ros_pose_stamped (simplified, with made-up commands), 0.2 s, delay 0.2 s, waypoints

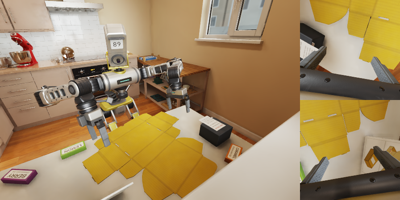R 538 -342 942, 33 3 -95, 93 15 33, 110. L 539 109 906, 20 5 -98, -97 -15 -21, 110. Base. Camera 978 -420 1309, -71 53 -45, 61 79 -3
right_pose: {position: {x: 0.5382, y: -0.3418, z: 0.9423}, orientation: {x: 0.641, y: 0.749, z: 0.118, w: 0.116}}
right_gripper: {position: 0.1100}
left_pose: {position: {x: 0.5387, y: 0.1091, z: 0.9055}, orientation: {x: -0.757, y: 0.645, z: -0.061, w: 0.085}}
left_gripper: {position: 0.1100}
base: {forward: 0.0000, left: 0.0000, turn_left: 0.000}

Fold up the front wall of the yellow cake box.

right_pose: {position: {x: 0.5631, y: -0.3381, z: 0.9136}, orientation: {x: 0.640, y: 0.750, z: 0.127, w: 0.107}}
right_gripper: {position: 0.0700}
left_pose: {position: {x: 0.5394, y: 0.1096, z: 0.8880}, orientation: {x: -0.757, y: 0.645, z: -0.062, w: 0.085}}
left_gripper: {position: 0.0700}
base: {forward: 0.0000, left: 0.0000, turn_left: 0.001}
